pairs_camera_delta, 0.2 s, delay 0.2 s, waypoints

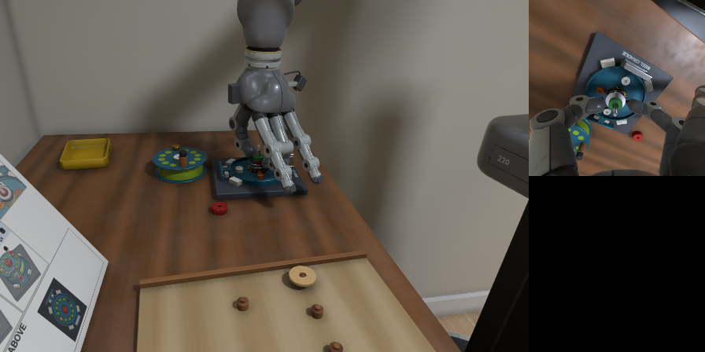R -11 -29 718, -5 89 46, 59 40 -70, 35, tips 0 -31 158, 30 125 157, 0 28 160, -30 125 157. Base. Camera 1143, 5 -89 -46

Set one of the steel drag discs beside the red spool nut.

position x=+0 y=+1 z=+1 rotation rx=+0.1 ry=+0.0 rz=+0.1 grip=-9 thumb thumb_x=+0 thumb_y=+5 thumb_z=+0 index index_x=+0 index_y=+0 index_z=+0 middle middle_x=+0 middle_y=-5 middle_z=+0 ring ring_x=+0 ring_y=+0 ring_z=+0 | base forward=+0 left=+0 turn_left=+0.0
